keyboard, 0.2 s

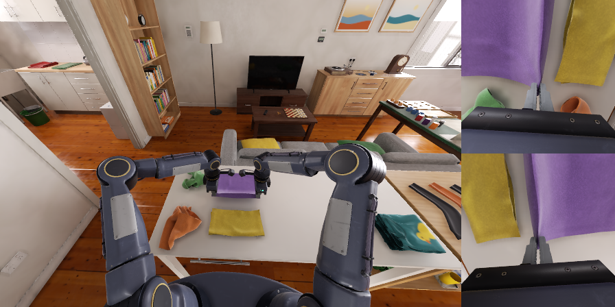R 137 668 443, 0 100 -4, 4 4 100, 5. L -82 668 453, 0 100 -4, -4 -4 -100, 5. Base. Camera 1595, 0 66 75, 100 0 0

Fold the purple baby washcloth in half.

R> r13 s16 k1 z2 L> a1 r14 s15 k1
